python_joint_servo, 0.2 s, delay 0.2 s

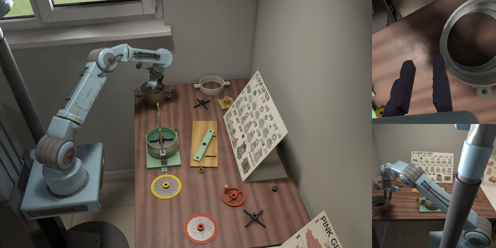R joints -62 59 -29 65 15 99 10, 416 507 122, -42 9 -90, 22 97 0, 24. Torso joints 519. Camera 468 -950 1153, 6 74 -67, 99 -12 -4
arm.servo_j([-1.075, 1.025, -0.502, 1.130, 0.267, 1.721, 0.168])
arm.gripper.move(0.024)
torso.move(0.519)

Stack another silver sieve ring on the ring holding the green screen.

arm.servo_j([-1.081, 1.076, -0.497, 1.097, 0.309, 1.677, 0.204])
